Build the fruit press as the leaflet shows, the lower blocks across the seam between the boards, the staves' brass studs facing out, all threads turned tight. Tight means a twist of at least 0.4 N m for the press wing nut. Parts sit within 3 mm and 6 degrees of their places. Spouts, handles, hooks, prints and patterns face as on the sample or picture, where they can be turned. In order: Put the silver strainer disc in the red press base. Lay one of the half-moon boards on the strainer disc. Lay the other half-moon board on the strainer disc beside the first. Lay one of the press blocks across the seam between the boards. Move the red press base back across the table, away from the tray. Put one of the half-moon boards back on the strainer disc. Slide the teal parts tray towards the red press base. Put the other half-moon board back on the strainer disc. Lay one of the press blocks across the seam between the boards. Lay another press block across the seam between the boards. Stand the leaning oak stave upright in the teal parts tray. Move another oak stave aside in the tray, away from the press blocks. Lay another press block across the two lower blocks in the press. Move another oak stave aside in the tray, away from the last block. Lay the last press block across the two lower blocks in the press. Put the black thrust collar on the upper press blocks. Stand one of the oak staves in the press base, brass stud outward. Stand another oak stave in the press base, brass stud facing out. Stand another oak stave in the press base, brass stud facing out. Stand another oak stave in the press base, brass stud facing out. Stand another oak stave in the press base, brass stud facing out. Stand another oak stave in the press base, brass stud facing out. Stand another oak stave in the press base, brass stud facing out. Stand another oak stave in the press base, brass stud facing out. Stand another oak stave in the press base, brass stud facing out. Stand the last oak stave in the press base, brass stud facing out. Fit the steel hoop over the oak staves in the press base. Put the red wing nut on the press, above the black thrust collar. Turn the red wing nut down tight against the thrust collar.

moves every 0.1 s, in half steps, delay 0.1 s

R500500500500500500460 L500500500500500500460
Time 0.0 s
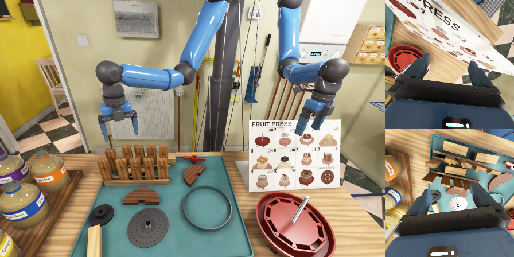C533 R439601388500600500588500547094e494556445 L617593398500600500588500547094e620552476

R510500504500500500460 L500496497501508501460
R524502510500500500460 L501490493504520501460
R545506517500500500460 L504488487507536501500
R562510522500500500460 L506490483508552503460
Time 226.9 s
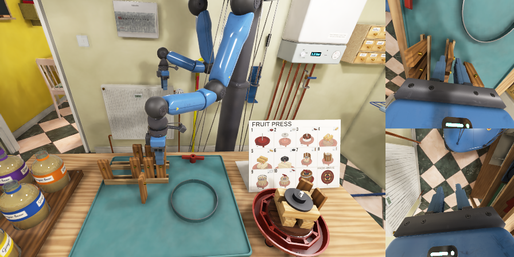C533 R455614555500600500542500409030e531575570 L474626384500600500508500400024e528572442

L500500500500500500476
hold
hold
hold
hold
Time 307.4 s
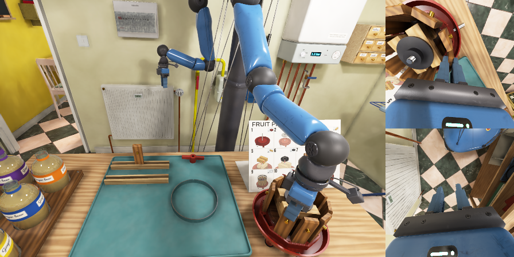C533 R455610555500600500542500409030e531571570 L575618324500600499433499425011e562548403

L500504500
hold
hold
hold
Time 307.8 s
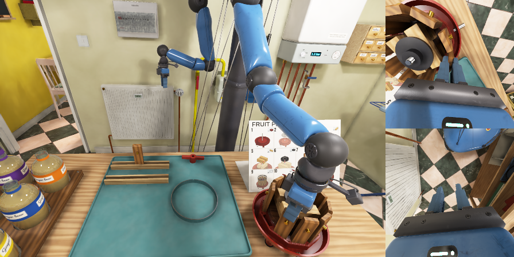C533 R455610556500600500542500409030e531571570 L575618324500600499433499425018e562547403

hold
hold
hold
hold
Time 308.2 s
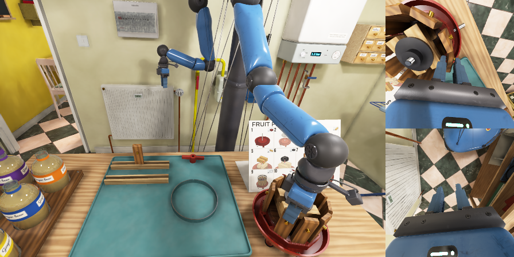C533 R455610555500600500542500409030e531571570 L575619324500600499433499425021e562547403

L500484500
L499470501
L494466503500496500500
L487466504500488500503
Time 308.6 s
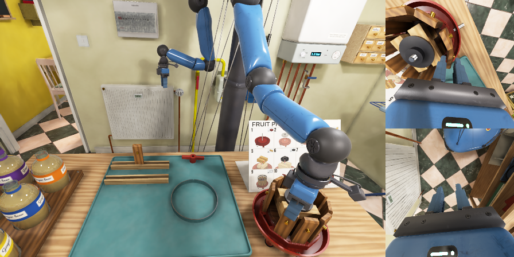C533 R455610555500600500542500409030e531571570 L575615324500600499434499425021e562548404

L473460510500478500500
L455454520500466500500
L432454531501452499500
L414458539503438500500
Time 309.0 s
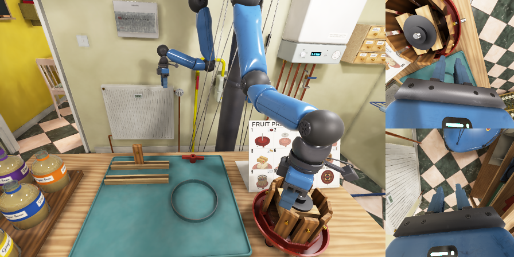C533 R455610555500600500542500409030e531571570 L567605327501600498451499413024e559552407

L403472547501428501500
L400486553500422500500
L404498554500420500500
L407506554501418501500
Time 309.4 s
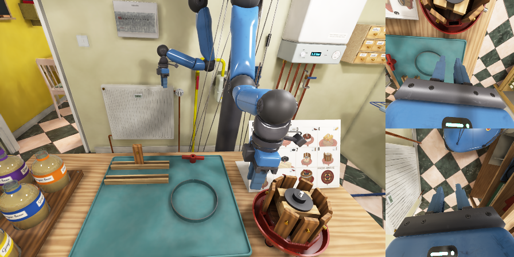C533 R455610555500600500542500409030e531571570 L546600338502600499504499400024e550558415

L410510551501418501500
L414510547501418501500
L417510547501418501500
L417510547501420501500
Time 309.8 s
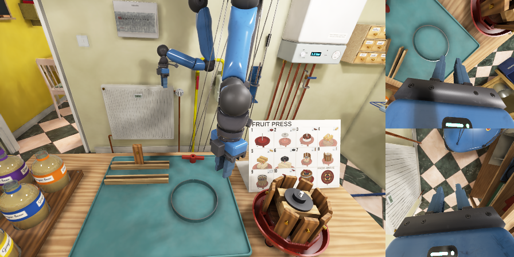C533 R455610555500600500542500409030e531571570 L527602348501600500561499421024e543563423

L417508547500420500500
L420506547500418500500
L421508548500416503500
L421508548500418503500
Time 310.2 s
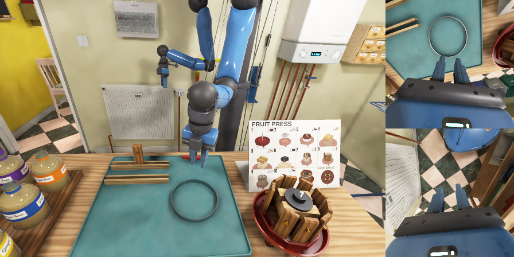C533 R455610555500600500542500409030e531571570 L508604359501600500596499471024e537565429

L421510551500418500500
L421510551500418500500
L422514553500420503500
L422516555500420503500
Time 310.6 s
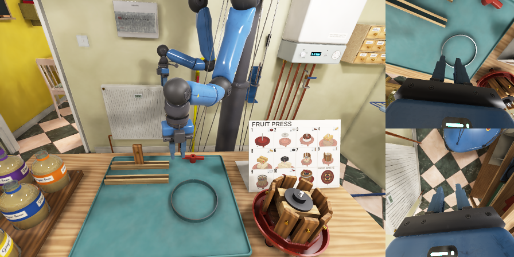C533 R455610555500600500542500409030e531571570 L491606370500600500595500532024e532567435

L421518560500418500500
L420518561500418500500
L415522565501418501500
L411524567500418503500
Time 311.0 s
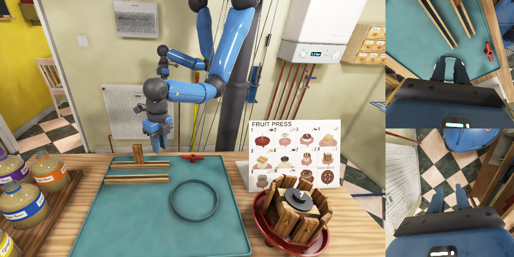C533 R455610555500600500542500409030e531571570 L473610383500600500559500580024e527567440

L413524568500424500500
L418524565500432500500
L428522555499444501500
L444520545500458503500
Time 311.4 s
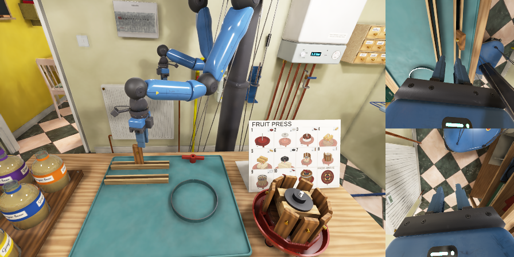C533 R455610555500600500542500409030e531571570 L454616397500600500509500600024e519565443

L462516530501474501500
L480512517500486500500
L493506507500492500500
L497502503
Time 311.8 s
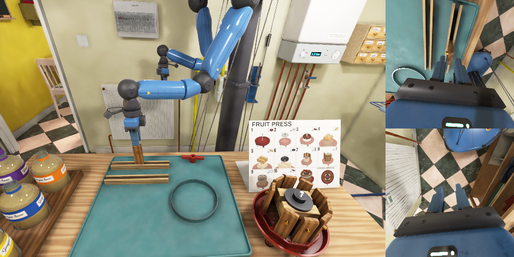C533 R455610555500600500542500409030e531571570 L446619403500600500491500600024e515564445

hold
L500500500
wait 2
L500516500499502501500
L500532500499504501500
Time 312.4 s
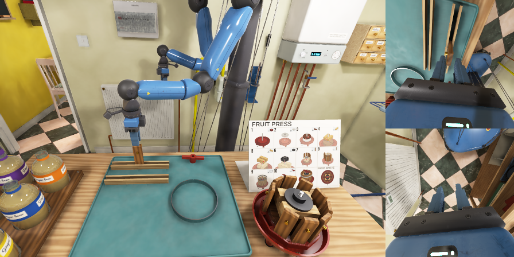C533 R455610555500600500542500409030e531571570 L446620403500600500491500600024e515564445

L500530500
L500520500
L500512500
hold
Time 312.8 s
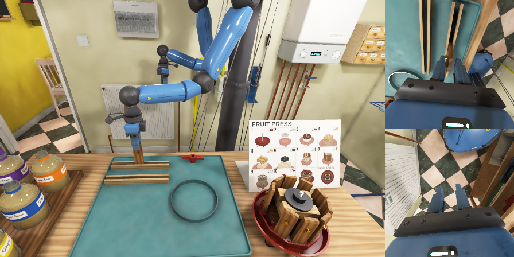C533 R455610555500600500542500409030e531571570 L446626403499600499492501600024e515564445

hold
L500498500500500500476
hold
hold
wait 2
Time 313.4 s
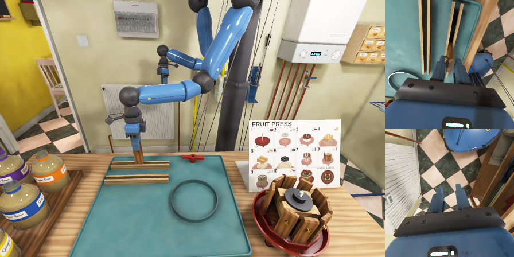C533 R455610555500600500542500409030e531571570 L446626403499600499492501600020e515564445

hold
hold
hold
L500484500
L500468500
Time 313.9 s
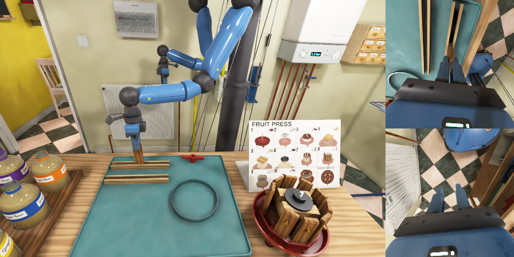C533 R455610555500600500542500409030e531571570 L446626403499600499492501600011e515564445

L503462500
L507466496500502500500
L521474484501506499500
L539482472501510499500
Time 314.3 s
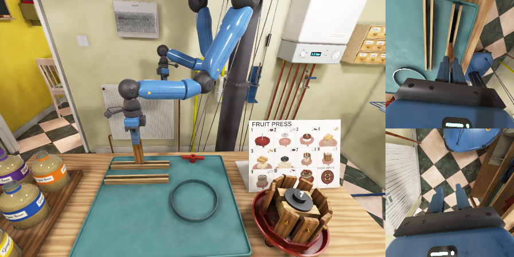C533 R455610555500600500542500409030e531571570 L447618402499600499493501600011e515564445

L559486457503518500500
L575486445501524499500
L589486436503532497500
L599486432503538497500
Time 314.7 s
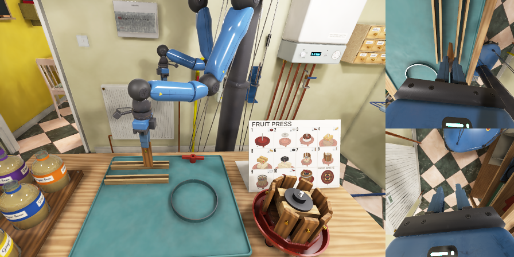C533 R455610555500600500542500409030e531571570 L461615392500600501509499600011e521566443

L602486429503540497500
L602488429501542496500
L603490430501546496500
L604492435501548496500
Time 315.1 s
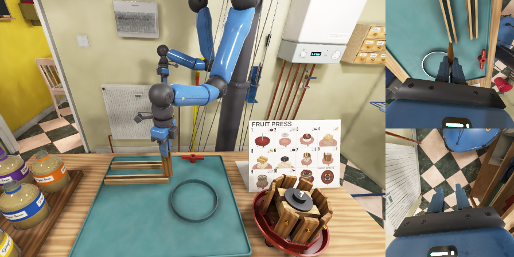C533 R455610555500600500542500409030e531571570 L484613377502600503539497592011e529567439

L607494440500548494500
L610494446500548494500
L613488449500548494500
L614484447500546494500
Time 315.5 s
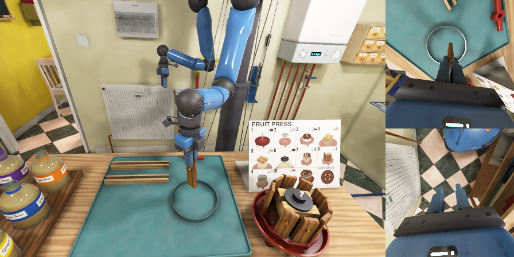C533 R455610555500600500542500409030e531571570 L508611364506600502569494572011e536567435

L612488444500546494500
L612492442499544496500
L610496443499540496500
L609498444499538496500
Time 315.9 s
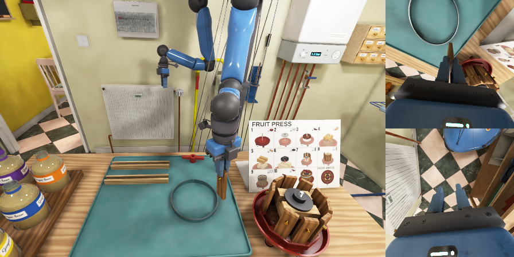C533 R455610555500600500542500409030e531571570 L533609352509600499589492545011e543567430

L607500443499534496500
L604502446499530496500
L590504454499520499500
L572504462499508499500
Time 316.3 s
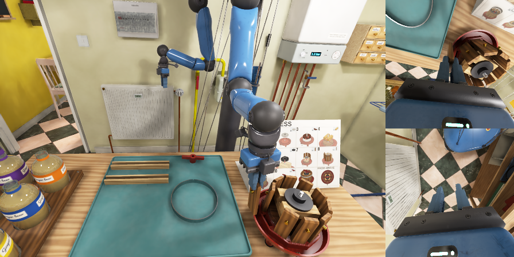C533 R455610555500600500542500409030e531571570 L557609341511599496597490523011e550563423

L545504474
L524506487
L511504494
hold
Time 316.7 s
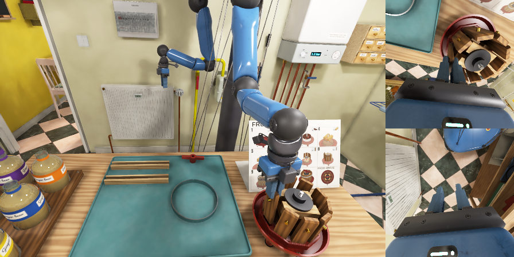C533 R455610555500600500542500409030e531571570 L566611336512599496597490521011e554560418

L500500500
L500500500
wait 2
L500502500
L500506500
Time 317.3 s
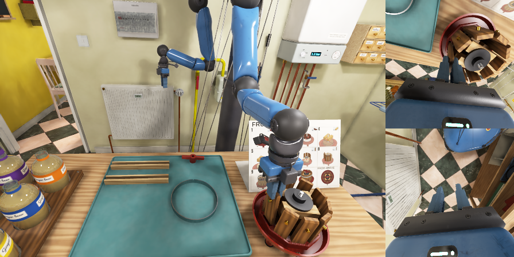C533 R455610555500600500542500409030e531571570 L566611336512599496597490521011e555560418

L500508500
L500508503
L497504503
L496502504501500501500
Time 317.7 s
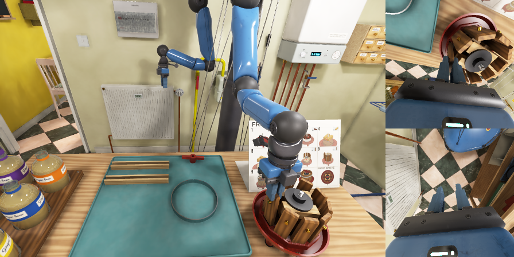C533 R455610555500600500542500409030e531571570 L566613336512599496597490521011e555560418

L496500504
L497502503501500504500
L500504500503500508500
L504504499504500510500
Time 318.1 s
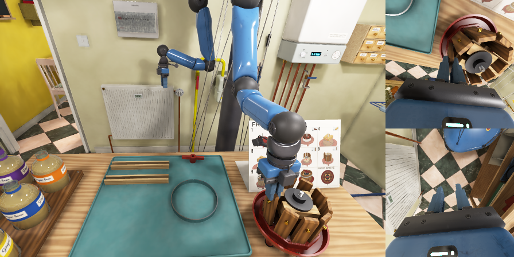C533 R455610555500600500542500409030e531571570 L566613336511599496597490521011e554561419

L504504499504500510500
L504506499503498508500
L504506499504498507500
L506506497504500507500
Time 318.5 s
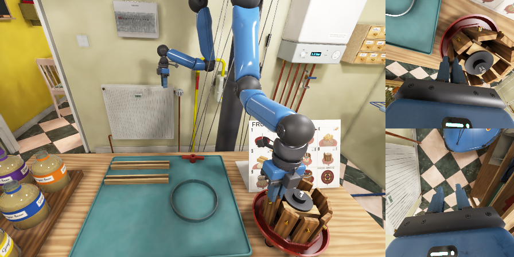C533 R455610555500600500542500409030e531571570 L567614336506600498598495521011e556559417

L506506497503500508500
L506508497501500507500
L506508497501500504500
L504506499501500504500
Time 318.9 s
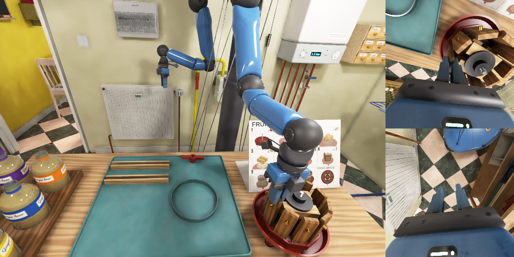C533 R455610555500600500542500409030e531571570 L569616335501600500598499521011e558558415

L501508499
L500510500500500500510
L500506500
hold
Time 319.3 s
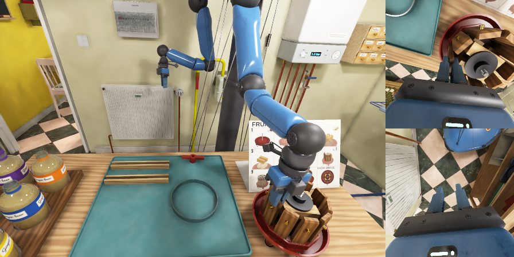C533 R455610555500600500542500409030e531571570 L569618335500600501598500521011e559557414

hold
hold
hold
hold
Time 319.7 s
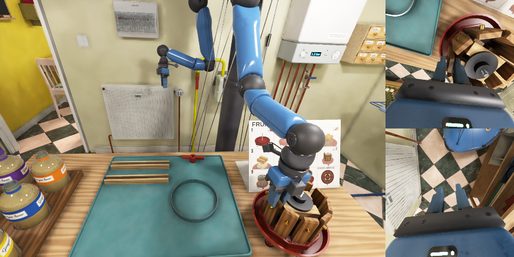C533 R455610555500600500542500409030e531571570 L569618335500600500598500521021e559557414

hold
hold
hold
L500500500
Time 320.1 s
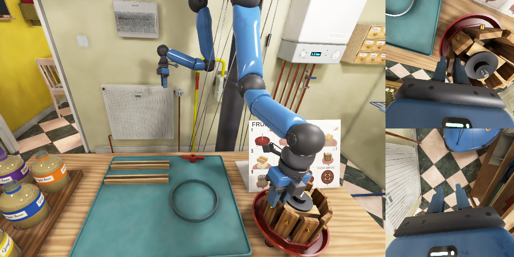C533 R455610555500600500542500409030e531571570 L569618335500600500598500521021e559557414

L500492500
L500478500
L497470503
L492470506
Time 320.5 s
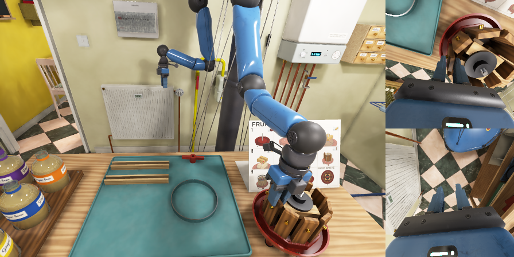C533 R455610555500600500542500409030e531571570 L569616335500600500598500521021e559557414

L477472514
L458474523
L436482536500504500496
L418494546500510500500
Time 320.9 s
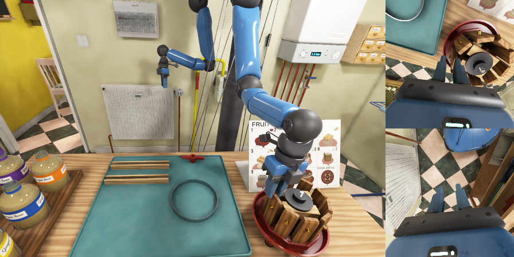C533 R455610555500600500542500409030e531571570 L564610338500600500598500521021e556559417

L407514548500520500500
L403536547500530500500
L405554544501536501500
L408562541501540501500
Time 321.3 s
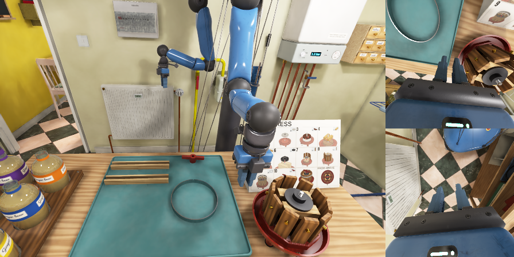C533 R455610555500600500542500409030e531571570 L544613348500600500600500507017e549565427

L407564540500542500500
L405562539500542500500
L404558540500538500500
L403556541499534501500
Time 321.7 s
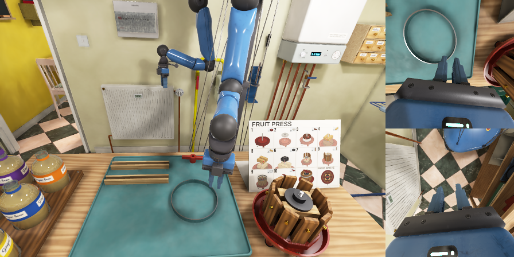C533 R455610555500600500542500409030e531571570 L523627356501600500597500476017e543568433

L404556543500526503500
L407554543501516501500
L417548539
L432540531
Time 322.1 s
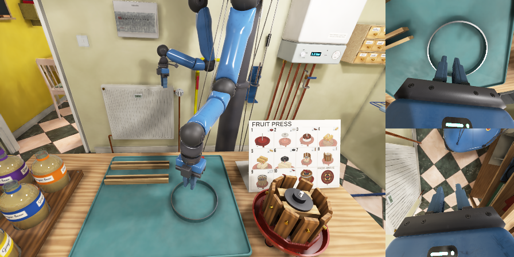C533 R455610555500600500542500409030e531571570 L502639365501600501590500457017e536568436

L451530521499500501500
L470522513
L487514507
L494506503
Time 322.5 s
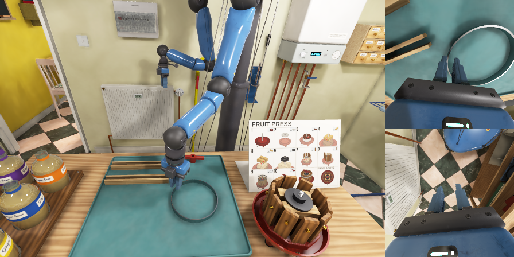C533 R454610555500600500542500409030e531571570 L491647370501600500590499456017e531567436

hold
hold
hold
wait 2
L500512500
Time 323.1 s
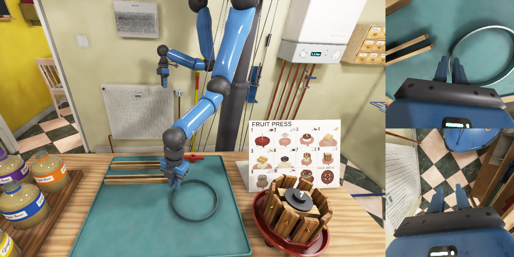C533 R455610555500600500542500409030e531571570 L490648371500600500590500456017e531567435

L500526500
L500524500
L500516500
L501510501
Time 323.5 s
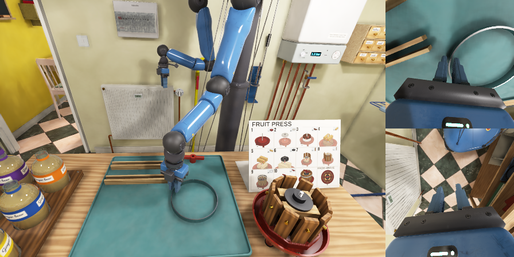C533 R455610555500600500542500409030e531571570 L490652371500600500590500456017e530566434

hold
hold
L500498500500500500483
hold
hold
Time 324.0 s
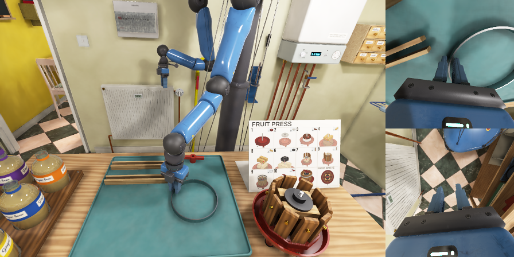C533 R455610555500600500542500409030e531571570 L490653371500600500590500456017e530566434

hold
hold
hold
hold
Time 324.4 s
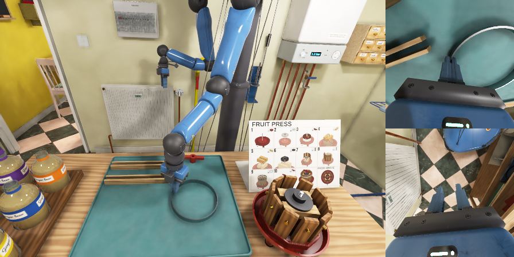C533 R455610555500600500542500409030e531571570 L490653371500600500590500456003e530566434

hold
L500486500
L503472500
L514462494
L527452487
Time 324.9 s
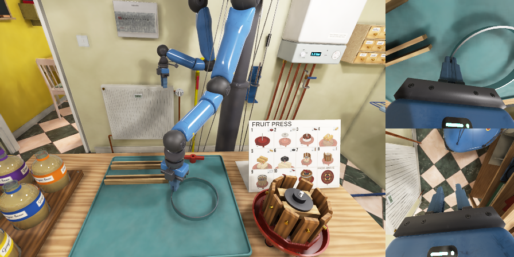C533 R455610555500600500542500409030e531571570 L490649371500600500590500456003e531566435

L541436481500496500500
L554426477500490500500
L562416474501478499500
L568412471501468499500
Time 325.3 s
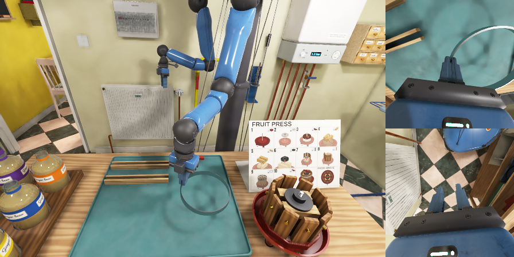C533 R455610555500600500542500409030e531571570 L500634366499600500592501462003e536568437

L571412469499462499500
L575416467500458497500
L579424463501456499500
L585432457500458500500
